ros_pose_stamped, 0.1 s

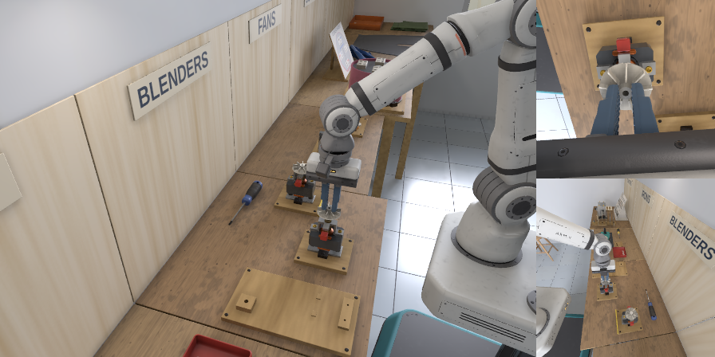R 412 217 154, -1 0 -100, 98 18 -1, 12. Camera 185 915 695, 41 -73 -55, -87 -49 0
pose: {position: {x: 0.4116, y: 0.2166, z: 0.1536}, orientation: {x: -0.640, y: -0.769, z: 0.003, w: 0.001}}
gripper: {position: 0.0119}

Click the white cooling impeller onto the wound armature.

pose: {position: {x: 0.4118, y: 0.2165, z: 0.1472}, orientation: {x: -0.640, y: -0.769, z: 0.003, w: 0.001}}
gripper: {position: 0.0000}
